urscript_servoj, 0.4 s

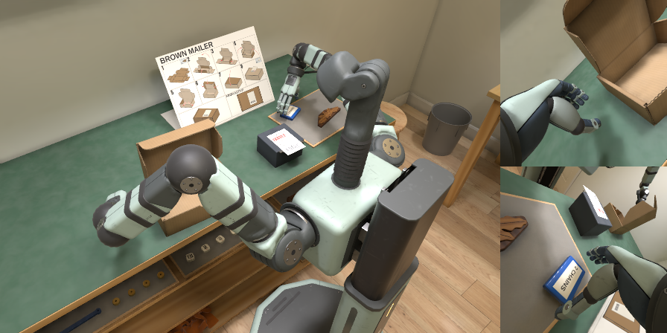R joints 117 32 16 42 21 -96 -145, 538 -375 846, 0 0 -100, -29 96 1, 81, tips 12 -19 99, 18 99 99, 4 98 100, -11 99 97. L joints 159 21 -49 110 -57 -20 -37, 451 373 911, 12 -26 -96, -93 31 -20, 40, tips 12 -13 104, 17 -66 105, 3 -65 105, -10 -65 103. Torso joints 564. Base. Camera -259 632 1753, 51 -51 -70, -70 -72 1
servoj([2.0341, 0.5531, 0.2794, 0.7395, 0.3684, -1.6760, -2.5261]) # right
rq_move(0) # right
set_thumb([0.012, -0.019, 0.099]) # right
set_index([0.018, 0.099, 0.099]) # right
set_middle([0.004, 0.098, 0.100]) # right
set_ring([-0.011, 0.099, 0.097]) # right
servoj([2.7764, 0.3694, -0.8604, 1.9135, -1.0029, -0.3405, -0.6397]) # left
rq_move(129) # left
set_thumb([0.012, -0.013, 0.104]) # left
set_index([0.017, -0.066, 0.105]) # left
set_middle([0.003, -0.065, 0.105]) # left
set_ring([-0.010, -0.065, 0.103]) # left
set_torso([0.564])
set_base([0.000, 0.000, 0.0000])

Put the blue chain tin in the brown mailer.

servoj([2.0297, 0.5628, 0.2912, 0.7452, 0.3705, -1.6613, -2.5259]) # right
set_thumb([0.012, -0.019, 0.098]) # right
set_index([0.018, 0.099, 0.098]) # right
set_ring([-0.011, 0.098, 0.097]) # right
rq_move(130) # left
set_thumb([0.013, -0.014, 0.104]) # left
set_ring([-0.010, -0.066, 0.103]) # left
